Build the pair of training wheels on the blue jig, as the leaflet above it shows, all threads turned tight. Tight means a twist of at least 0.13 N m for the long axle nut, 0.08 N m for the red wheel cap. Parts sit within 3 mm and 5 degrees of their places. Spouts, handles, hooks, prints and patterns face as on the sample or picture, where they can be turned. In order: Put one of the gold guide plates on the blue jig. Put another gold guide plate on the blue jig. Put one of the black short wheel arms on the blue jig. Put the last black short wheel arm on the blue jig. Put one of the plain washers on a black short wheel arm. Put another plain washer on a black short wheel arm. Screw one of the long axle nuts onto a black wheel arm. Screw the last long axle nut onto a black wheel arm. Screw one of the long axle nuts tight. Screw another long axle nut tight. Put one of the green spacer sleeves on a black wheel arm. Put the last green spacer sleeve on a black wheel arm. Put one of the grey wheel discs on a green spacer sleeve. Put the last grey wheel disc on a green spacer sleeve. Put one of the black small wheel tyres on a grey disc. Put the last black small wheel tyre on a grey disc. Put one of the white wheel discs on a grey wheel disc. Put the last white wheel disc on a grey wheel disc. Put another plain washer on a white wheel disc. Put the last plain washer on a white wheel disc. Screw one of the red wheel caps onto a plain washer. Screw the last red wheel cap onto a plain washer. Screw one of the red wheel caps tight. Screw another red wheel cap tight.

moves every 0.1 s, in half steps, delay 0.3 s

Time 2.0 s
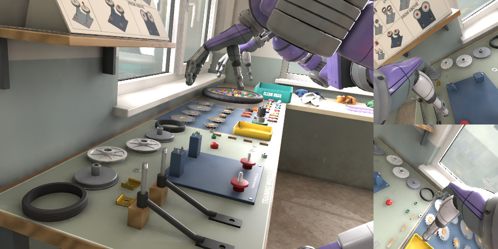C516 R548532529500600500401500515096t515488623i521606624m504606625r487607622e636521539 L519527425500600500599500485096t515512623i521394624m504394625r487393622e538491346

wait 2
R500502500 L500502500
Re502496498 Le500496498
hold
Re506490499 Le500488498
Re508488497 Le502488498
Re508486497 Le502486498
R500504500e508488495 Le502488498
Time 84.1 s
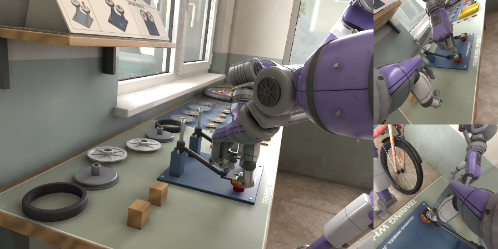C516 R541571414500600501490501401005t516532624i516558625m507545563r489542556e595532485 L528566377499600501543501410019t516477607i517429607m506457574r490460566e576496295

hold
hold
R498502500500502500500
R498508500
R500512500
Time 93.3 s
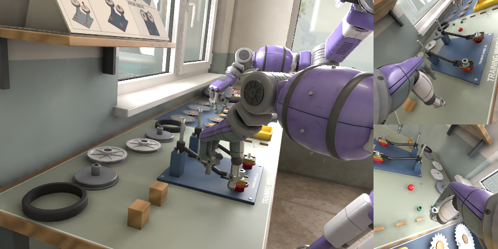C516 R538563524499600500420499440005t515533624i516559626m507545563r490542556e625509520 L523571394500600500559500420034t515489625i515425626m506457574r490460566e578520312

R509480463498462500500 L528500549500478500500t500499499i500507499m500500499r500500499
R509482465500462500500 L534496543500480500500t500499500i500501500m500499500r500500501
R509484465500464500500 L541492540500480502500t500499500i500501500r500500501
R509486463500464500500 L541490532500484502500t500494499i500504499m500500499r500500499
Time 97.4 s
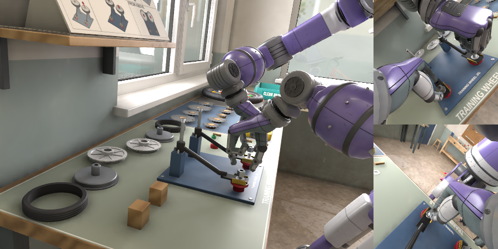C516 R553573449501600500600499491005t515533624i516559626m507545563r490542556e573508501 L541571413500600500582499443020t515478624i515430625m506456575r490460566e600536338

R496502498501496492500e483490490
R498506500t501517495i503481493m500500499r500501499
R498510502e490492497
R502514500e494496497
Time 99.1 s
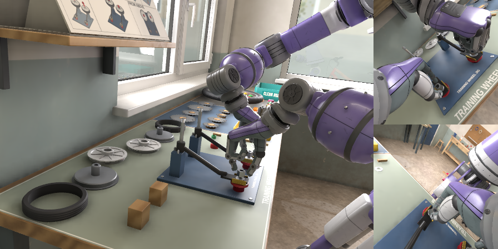C516 R553576449500600500600500494004t514533624i516558625m507545562r490543556e571506500 L540575413500600500582500442012t516472624i516434625m506456575r490460566e601535336

R496500502500508500500 L498500500500506500500i500501500
R496500502500544500500 L500500500500544500500t500496500i500499500
R496500502500584502500 L500502502500584500500t500494499i501508498m500500499r500500499
R496500502500604502500 L498502500500602500500t502483494i503520493m500500497r500500497
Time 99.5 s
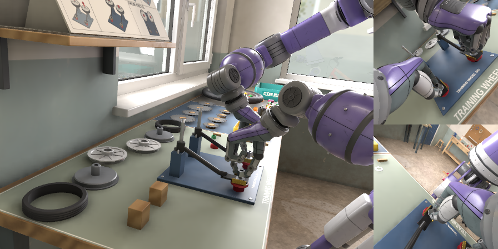C516 R553576449500600500600500492004t514533624i516559625m507545562r490543556e571506500 L540576413500600501581500441006t515468624i515438626m506456575r490460566e600535336

R496500502500606500500e574502553 L498500500500604500500t503473488i506530486
R496500504500606500500 L498500498500604500500t503470486i506530485m500500497r500500497
R496500504500608502500 L498500498500606498500i506530486m500500497r500500497e383458506
R498500504500610502500 L498498500500606498500t503471487m500500497r500500497
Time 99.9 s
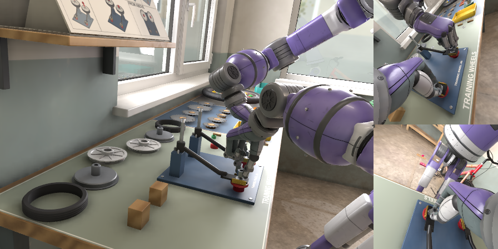C516 R553576449500600501579501438004t515533624i516559625m507545562r490543556e580508507 L541576414500600500534500406004t516467624i515440625m507456573r490460564e580529324

R497500506498606502500 L498498500500604498500m500500497r500500497
R497500506498604502500 L498500500500602500500m500500497r500499497
R499500506500604502500 L500498500500604500500
R500500504500602502500t504530487i506470485 L500498502500604500500i506531485m500500497r500499497
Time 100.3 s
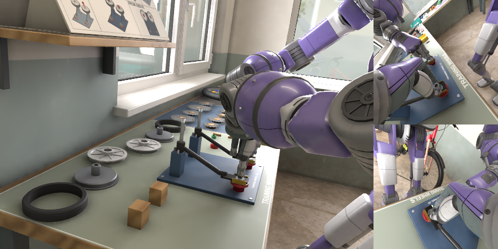C516 R553576449500600501512501401004t515533624i516559625m507545562r490543556e598508517 L541576414500600500459500409003t516466624i516440625m507456569r490460561e555520323

R502500504500602502500 L500498502500602500500
R502500502500604502500 L500498502498602500500m500500497r500499498
R502500502500604502500 L500498502498602500500
R502500502500608502500 L502498502498606500500e457476583
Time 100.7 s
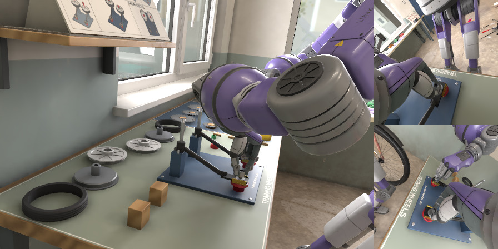C516 R553576449500600501433501426004t516533624i516559625m507545562r490543556e619511518 L540576414500600501404500471003t516466624i516440625m507456565r490458557e538519341

R502500502500604502500 L502498502500602500500e449458576
R502498502500574502500 L500498500500572500500
R502498502502532500500 L500498500498530502500
hold
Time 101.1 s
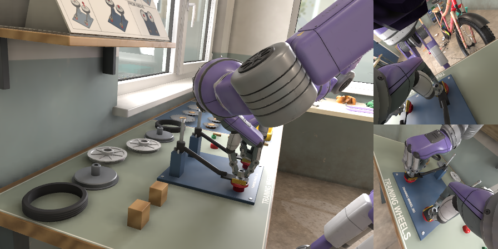C516 R553576449500600500401500484004t515533624i516559625m507545562r490543556e631522507 L541576414500600500407500536003t516466624i516441625m507456564r490458556e532516354

hold
hold
hold
hold
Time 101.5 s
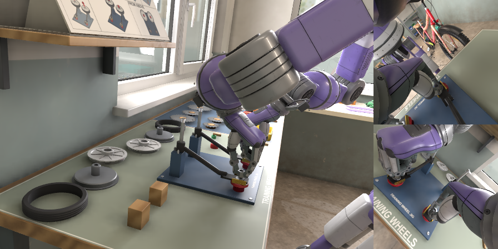C516 R553576449500600500400500508004t516533625i516559625m507545562r490543556e635529497 L541576414500600500417500556003t516466624i516441625m507456564r490458556e527513361

L502496502
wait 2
R502500500t502519493i503481492 L502498502t502481494i503519493
Rt500503499i500497499 L502498502502502500500t500497499i500503499
Rt500499500i500501500 Lt500501500i500499500
R502502500500492500500t500499500i500501500 L502500502500492500500t500501500i500499500
R500502500500456500500t500498500i500501500 L502500502500456500500t500501500i500499500e502500472
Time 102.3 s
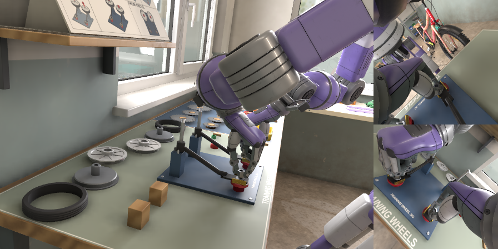C516 R553576449499600500400499508005t516532625i516559626m507545562r490543556e636529497 L541576414500600500418500557005t516467624i516440626m507456564r490458556e527512361

R500502498500416498500t500498500i500502500 L500500500500416500500t500502500i500498500
R500500500500400498500t500493500i500506500m500499503r500499503 L498500498500400498500t499506499i499494499m500500502r500501503
R500498500498396498500t500495500i500507499m500499504r500497506 L498502498500396498500t499506500i499494500m500503504r500501505
R500498500498394500500t499497500m499499508r500497507 L498500498500396500500t499504500m500501507r500502506
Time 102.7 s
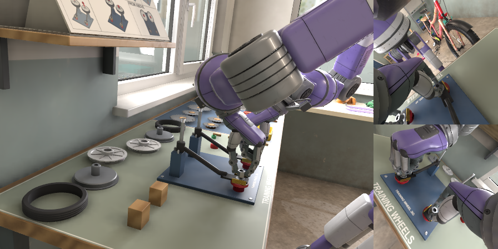C516 R553576449500600501403500476009t516530625i515562626m507545562r490543556e631523506 L541576414499600500404499528008t516470625i516438626m507456564r490458556e529513355

R498498502498398500500i499502500m499499507r500499506 L498500498502398500500t500501500m500500504r500501506
R498498502498400498500i499499500m500500506r500500504 L498500498502398500500m500500503r500501505
R498498500498400498500m500500503r500500503 L498500498500400500500m499500502
R498498498498398498500m500500502 L500500500500400500500
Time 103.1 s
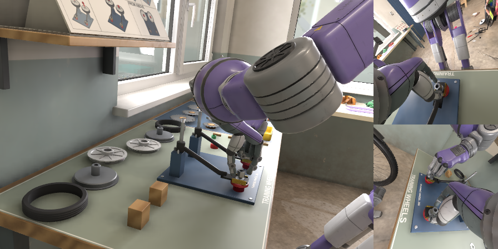C516 R553576449499600501446501416016t515525625i515569625m506543570r490540563e615509520 L541576414500600500412500453016t515475624i515432626m507457569r490460562e536515337

R498498498498394498500m500500502 L500500500502396502500m500500502
R500498496500396498500 L500500498502398502500m500500502
R500498496500396498500 L502500498502398500500
R500498498500392498500 L502500500502394500500m500499502
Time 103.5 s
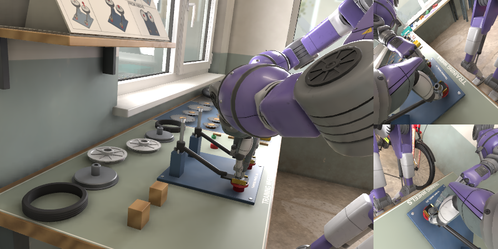C516 R553576449500600501509501400016t515525625i515568625m506543573r490540566e602506520 L540576414500600499460499408015t515474624i515432626m506457571r490460565e545514325

R502498498500394498500 L500500500500394502500
R502498498500396498500e422490447 L500500500500396502500
R500500500500398500500 L500500500500398502500
R498500500502430500500 L500500498498430502500
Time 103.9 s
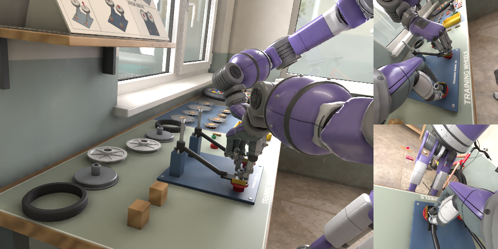C516 R553576449499600500577501436015t515525625i515568625m507543574r490540566e584507511 L541576414501600500535500406015t515474624i515432626m506457573r490460566e562520318

R500500498502472498500 L500500498498470502500
hold
R500500500
R500500500500500500500
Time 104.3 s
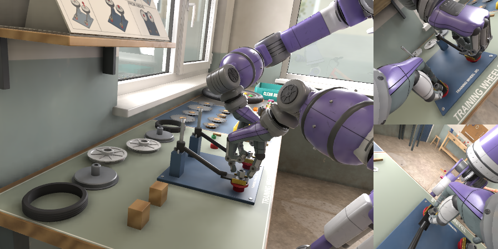C516 R553576449500600500600500491015t515525625i515568625m507543574r490540566e571505500 L541576414500600501583500444016t515474624i515432626m506457574r490460566e587533329

L502500500
hold
L502502500
hold
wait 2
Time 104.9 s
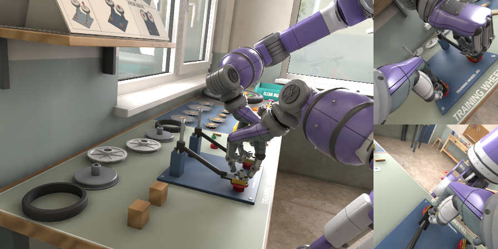C516 R553576449500600500600500491015t515525625i515568625m507543574r490540566e571505500 L541576414500600501583500444016t515474624i515432626m506457574r490460566e588533329

Rt500506500i501496500 L498500500498502500500t500496500i500506499
R502498500 Li501507499
Rt500506499i500496500 L498500500t500496500
Rt500506499i500496500 Lt499497500i500504500
Rt500505500i500496500 Lt500497500
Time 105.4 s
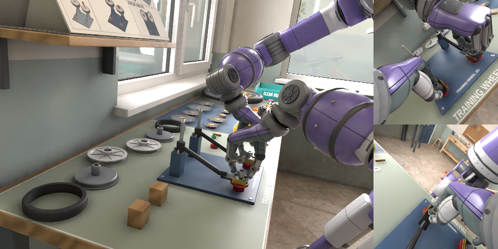C516 R553576449500600500600500491012t515528625i515566625m507543574r490540566e571505500 L541576414500600500582500443012t515473624i515435625m506457574r490460566e587533329

Rt500499500i501495500 Lt500497500i500499500
R500500500i500497500 Lt500496500i500498500
R500500500498506500500t501512496i502490496m500500499r500500499 L500500500500508500500t500495498i501507498
R500500500498542500500t502524491i503479491m500500497r500500497 L500500500500544500500t502484495i503519494m500500497r500499498
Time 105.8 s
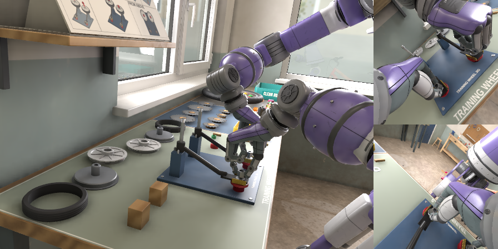C516 R553576449500600500600500491005t515532625i515562626m507543574r490540566e571505500 L540576414500600500582500443007t515469624i515438625m506457574r490460566e587533329

R498500500500582500500t503531487i505472486 L500500502500582500500t503474489i505528488r500500497
R498500500500602500500m500500497r500500497e566504552 L500500500500600500500t503472488i505529487m500500497r500500497
R500500502500604500500m500500497r500500497 L500500500500604498500t503471487m500500497r500500497
R500500502500604500500m500500497 L500500500500606498500m500500497r500500497
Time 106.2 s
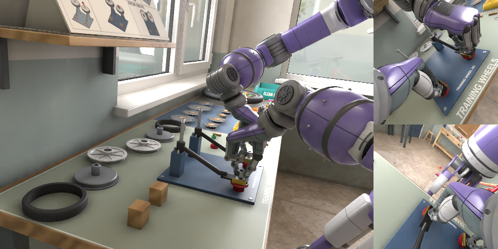C516 R553576449500600500595500470003t514533624i516559625m507543572r490540564e573506502 L540576414500600499568500426004t515467624i516440625m506457572r490460564e582531326

R500500502500604500500t506529488m500500497r500500497 L498500500500604498500m500500497r500500497
R500500502498602502500e585492543 L498500500500602498500t505472488m500500497r500499497e417470537
R500500502500604502500t508529488m500500497r500501497 L498498500500606498500
R500500502500600500500 L498498502500602498500m500500497r500499498
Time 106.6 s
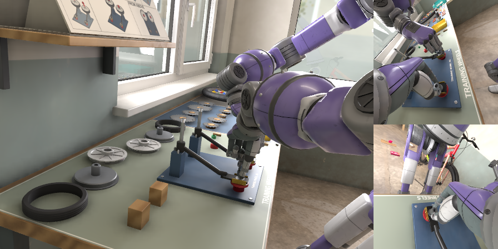C516 R553576449500600501546500411002t512534624i517560625m507544569r490540561e588507513 L541576414499600499497499400003t514466624i517441625m507456569r490460560e556517319

R500500502500594500500m500500497r500501498 L500500502500598498500
R502500502500594502500 L500498502500598498500t505472488m500499497r500499498
R502500500500594502500 L500498502498596498500
R502500498500596500500m500501498r500501499 L500498502498598500500
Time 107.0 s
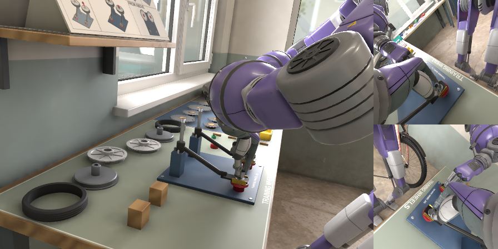C516 R553576449501600500472501404002t514535624i517560625m507544566r490541557e606505521 L540576414499600500429499430003t514466624i517440625m507456565r490459558e540513328

R502500500500602500500 L502498502500604500500
R500500500502604502500 L502498500500606500500
R500500500502606502500t508529487r500501500 L502498500498606500500
R502500500502582502500 L500498502498580502500
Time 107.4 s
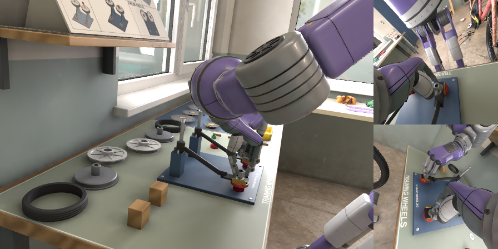C516 R553576449501600499416501445003t513535624i517560625m507544563r490542556e621512518 L540576414500600500400500495003t515466624i517440625m507455563r490458556e531513345

R502500500502540500500 L500498502498538502500
hold
L500498500500502500500
hold
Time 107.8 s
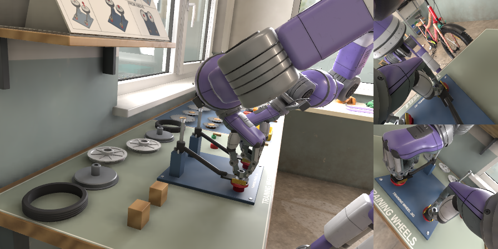C516 R553576449500600499400500507003t515534624i517560625m507545562r490543556e634527500 L541576414500600500417500556003t515466624i517441625m507455563r490458556e527512361

Rt506528488i504474488 Lt505473488i504527487r500499500
Rt503514495i501487495 Lt502487496i501514495
Rt499500500i501500500 L500500500t500501500i501500500r500501500
Rt499499500i501501500 Li500499500r500501500
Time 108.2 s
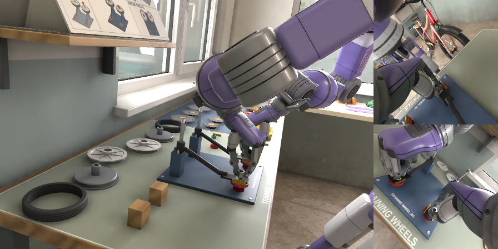C516 R553576449500600500400500508003t516534624i516560625m507545562r490543556e634528499 L541576414500600500418500557003t515466624i517440625m507455563r490457556e527512362

Rt499498500i501501500 Lt500501500i500499500
R498502500500472500500t500498500i501501500 L502500502500472500500t501501500i500498500
R498502500500430500500t500497500i501502500 L502500502500430500500t500503500i500497500
R500500500500404500500t499494500i499506500m500499505r500498504 L500500500500404500500t501506500i500494500m500502503r500501504e516506429
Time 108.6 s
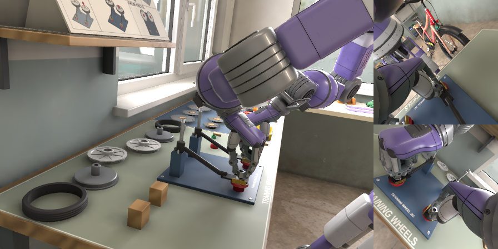C516 R553576449500600500400500508007t516532624i516563625m507545562r490543556e634528499 L541576414500600500418500557007t514468624i516438626m507455563r490458556e527512362

R500500500500396500500m500499506r500499505 L498502498500396500500t500505500i499496500m500502507r500502506
R500500502500398500500i498503500m500501507r500499505 L498500498500398500500m500502507r500502506
R498498504498402500500i499500500m500500506r500499505 L498500498502402500500i499499500m500500506r500501506
R498496504498402500500m499500505r500499505 L498500500502402500500m500500503r500500504
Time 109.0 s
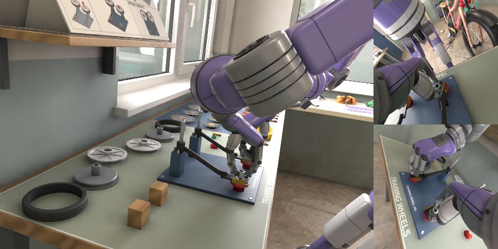C516 R553576449500600501410500456013t516528624i517567625m507544565r490542558e628519511 L541576414500600499400500507012t515473624i516434626m507457565r490459558e529513353

R498498502498406500500r500499504 L500500500500406500500m500500502
R498498500498402498500m500500502 L500500498500404500500m500499502
R498498500500396498500 L500500498502398502500r500500501
R498498498500396500500m500500501 L500500498502398502500
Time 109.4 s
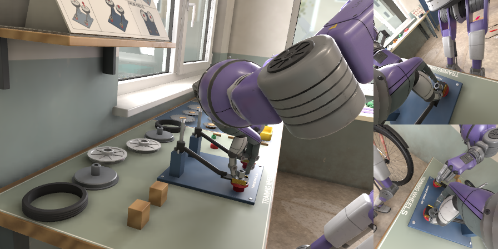C516 R553576449499600501470500405015t515526624i515568625m506544573r490541565e608504522 L540576414500600499427499432015t515474624i515432626m507458572r490460565e539514332

R498498498500392500500 L502500498502394502500m499499501
R500500498500394498500 L502500500502396502500
R500498498500394498500 L502500502502396502500
R500498500500392498500 L500500500500394502500
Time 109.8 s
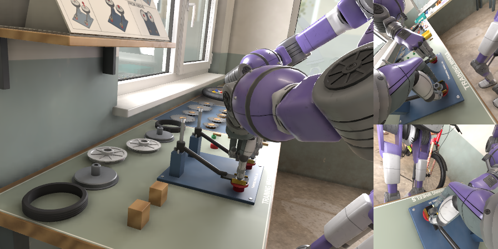C516 R553576449499600500545501411015t515526624i515568625m506543574r490540566e590505516 L540576413500600499495499400015t515474624i515432626m507457574r490460566e552515319

R500500500502396500500e426490445 L498500500500396502500
R500500500502408500500 L500500498500406502500
R500498502502448500500 L500500498498446502500
hold
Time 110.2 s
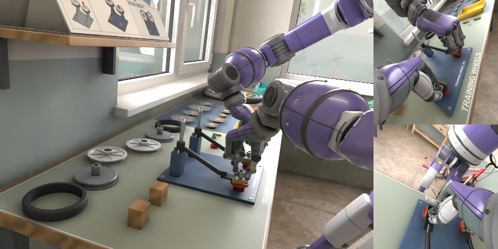C516 R553576449500600499595500470015t515526624i515568625m506543574r490540566e574504504 L540576414501600500567500425016t515475624i515432626m506456574r490460566e576528323

L500502500
R500500500500500498500
hold
R500500498500500500500
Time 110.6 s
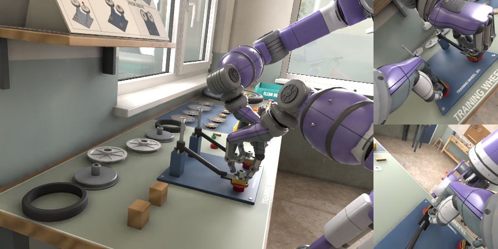C516 R553576449499600500600500492015t515526624i515568625m506543574r490540566e570503501 L540576413500600500582500443016t515475624i515432626m506456574r490460566e585532328

hold
hold
hold
L498500502
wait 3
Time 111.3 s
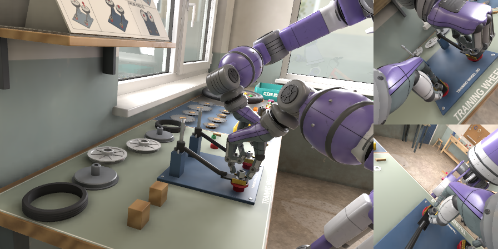C516 R553576449500600500600500492015t515526624i515568625m506543574r490540566e570504500 L540576413500600500582500443016t515475624i515432626m506456574r490460566e585532328

R500502502t500504500i500496500 L502500498500498500500t500497501i500505500
Rt500505500i500495500 L504498498t500496501i500506500
R500502500502500500500i500495500 Lt500495500i500506500
Rt500504500i500495500 Lt500494500i500506500
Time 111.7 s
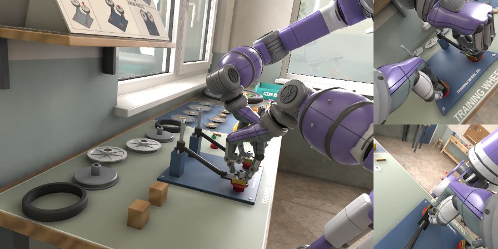C516 R553576449500600500600500492015t515526624i515568625m506543574r490540566e570504500 L540576414500600499582500443016t515474624i515432626m506456574r490460566e585532328

Rt500504500i500495500 Lt500494500i500506500
Rt500504500i501495500 Lt500495500i500501500
Rt500501499i500498499 Lt500498499i501505499
R500500500500508500500t501511496i502487495m500500499r500500499 L500502500500508500500t502487496i503516495m500500499r500500498
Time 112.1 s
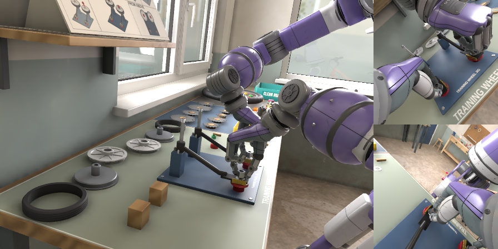C516 R553576449500600501600500492006t515532624i515562626m506544574r490540566e569504500 L540576413500600500583500444006t515468625i515438626m506456574r490460566e586532328

R500500500500544500500t502523491i504477490m500500497r500500497 L500502500500544500500t503476491i505527489m500500497r500500497
R498500500500582500500t503530487i505471486 L500502500500582500500t504469486i506533484r500500497
R498498502500600502500m500500497r500500497e563502556 L500502500500600498500m500500497r500500497
R500498502498604502500t506528488i503472486m500500497r500500497 L502500500500604498500t504469486m500500497r500500497
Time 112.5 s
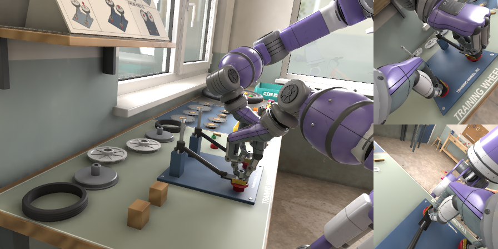C516 R553577449500600501599500486004t515533624i516560625m506544574r490541565e570504500 L541576414500600500579500438004t515467625i516440626m506456574r490460565e585532328

R498498502498606502500t508528488m500500497 L500500500500606498500m500500497r500500497
R498498502498604502500m500500497r500500497 L500500500500602498500i506532484m500500497r500500497
R498500502500604502500e583492543 L500500500500604498500
R500500502500604500500m500500497r500501497 L500500500500604498500m500500497r500499497
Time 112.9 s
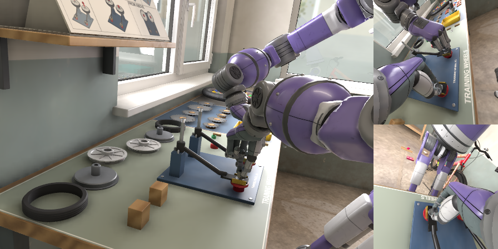C516 R553577449500600501563501423003t512534623i516559625m506544569r490541561e583505511 L541576414499600499516499401003t514466624i516441626m506456570r490460561e561519318

R500498504500602500500 L500500500500602498500
R500498502500600502500m500500497r500501498e588514510 L500500500500602498500m500500497
R502500502500596502500 L502500500498600500500m500500497r500499499
R502500502500596502500e586544477 L502500500498598500500
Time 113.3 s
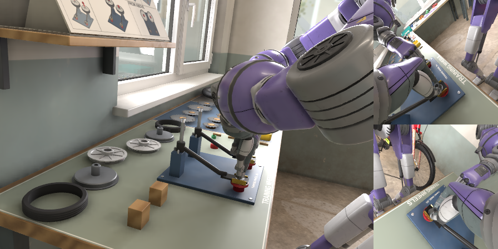C516 R553577449501600501490501401003t515534624i516559625m506544566r490541558e600504520 L540576414499600500443500418003t515466624i516440626m506456566r490459558e542511324

R502500500500596502500m500501498r500501499 L502500500498598500500
R502498500502602502500 L502500500500602500500t505469486m500499499r500499499
R502498500502606502500 L502500500500604500500
R502498500502606502500 L502500500498604500500
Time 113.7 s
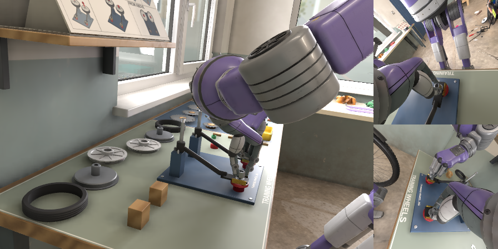C516 R553577449501600500421500439003t516534624i516559625m506544564r490542556e622513517 L541576414500600500401500487003t514466624i516441626m506456563r490458556e530511345

R502498502502576502500 L502500500498574502500
R502498500502534500500 L502500500500532502500
hold
hold
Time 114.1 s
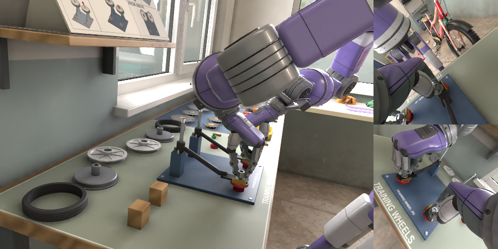C516 R553577449500600499400500504003t516534624i516559625m506545562r490543556e634528499 L541576414500600500416500554004t515466625i516441626m506455563r490457555e526510361

Rt502519493i503481493 Lt502479492i503522491
R500500500t501505499i501495499 L500500500500500500500t501495499i501505499
Rt500499500i500501500 Lt500501500i500499500
R500500500500494500500t500499500i500501500 L500502500500492500500t500501500i500499500
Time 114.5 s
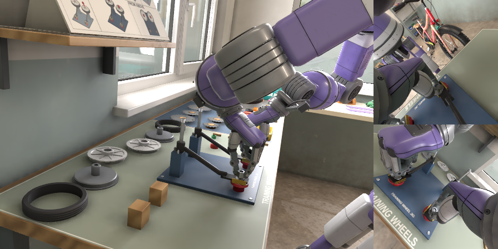C516 R553577449500600500400500507004t516534624i516559625m506545562r490543556e634528498 L541576414500600500417500556004t515466625i516441626m506455563r490457555e526510361

R500500500500458500500t500498499i500501499 L500502500500456500500t500501500i500498500
R500500500500416500500t500498500i500502500e460436589 L500500500500416500500t500502500i500498500
R500500500500398500500t500494500i500506500m500500502r500499502 L500500500500398500500t501505499i500494499m500500502r500501503
R500500500500396498500t499494500i499506500m500497504r500499505 L500500500502396500500t500507499i499493499m500502507r500501505e524502414
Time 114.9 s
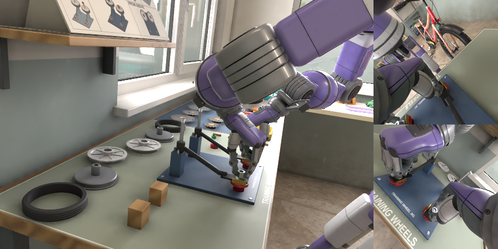C516 R553577449500600500400500501007t516532624i515562626m506545562r490543556e634528499 L541576414500600500414500551007t515469625i516439626m506455563r490457555e526510361

R500500502498398498500t499496500i499503500m500500505r500499505 L498500500502398500500t500505499i499495499m500501505r500501506
R498498502498402500500t499499500i500501500m500500506r500499506 L498500500502402500500t500501500m500501506r500501506
R498498502498404500500m500500505r500499505 L500500500502404500500m500500505r500501505
R498500500498402498500m500500502r500499504 L500500498502402500500i500501500m500500505r500501504
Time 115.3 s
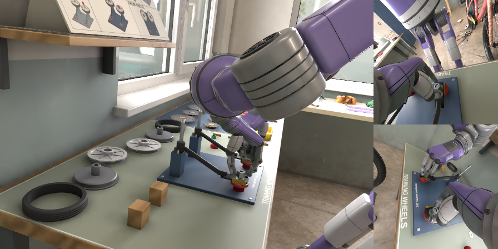C516 R553577449500600501432501427015t516525624i515568625m506543566r490542560e618510519 L541576414500600500405499470017t515475624i515432625m506456568r490458560e532512341

R498500500498398498500m500500502 L500500498502400500500t500499500m500500502
R500498498500396498500m500500502 L500500498502398500500m500500502
R500498498500394498500 L500500500502396500500
R500498496500394498500m500500502 L502498500502396500500
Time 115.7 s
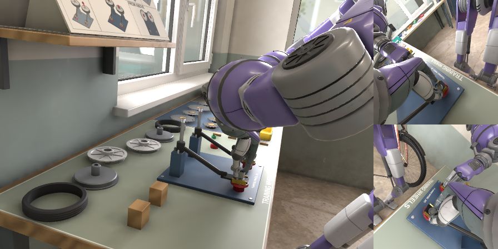C516 R553577449499600501489501401016t515525624i515568625m506543570r490540565e605505521 L540577414500600499441499419016t515475624i515431625m506456573r490460565e539512329

R500500498500396498500m500500502 L502498502502398500500
R500500498500394498500 L502500502500396502500
R502500498500394498500e421492443 L500500500500394502500
R502498500502396498500 L498498498500396502500
